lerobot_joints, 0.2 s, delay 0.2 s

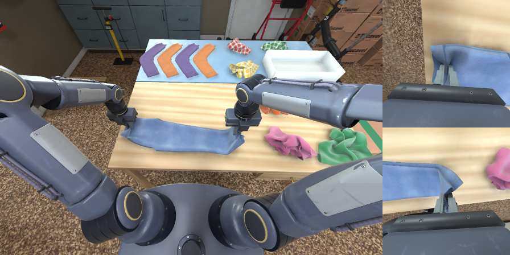R joints -16 12 2 118 -27 61 34, 358 -169 921, 0 -6 -100, 0 -100 6, 8. L joints 18 27 6 106 -31 46 9, 434 312 820, 1 0 -100, 0 -100 0, 9. Torso joints 438. Base. Camera 41 2 1438, 54 2 -84, 3 -100 0
{"right_j1.pos": -16.0, "right_j2.pos": 12.2, "right_j3.pos": 2.5, "right_j4.pos": 117.6, "right_j5.pos": -26.7, "right_j6.pos": 60.6, "right_j7.pos": 33.9, "right_grip.pos": 7, "left_j1.pos": 17.6, "left_j2.pos": 26.9, "left_j3.pos": 5.9, "left_j4.pos": 106.1, "left_j5.pos": -31.0, "left_j6.pos": 46.5, "left_j7.pos": 9.1, "left_grip.pos": 8, "t1.pos": 437.7, "forward.pos": 0.0, "left.pos": 0.0, "turn_left.pos": 0.0}

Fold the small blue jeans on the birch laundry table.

{"right_j1.pos": -24.5, "right_j2.pos": 18.1, "right_j3.pos": 5.3, "right_j4.pos": 113.0, "right_j5.pos": -29.6, "right_j6.pos": 67.7, "right_j7.pos": 45.9, "right_grip.pos": 5, "left_j1.pos": 17.6, "left_j2.pos": 27.2, "left_j3.pos": 5.8, "left_j4.pos": 106.2, "left_j5.pos": -31.1, "left_j6.pos": 46.3, "left_j7.pos": 9.1, "left_grip.pos": 4, "t1.pos": 437.4, "forward.pos": 0.0, "left.pos": 0.2, "turn_left.pos": 0.0}
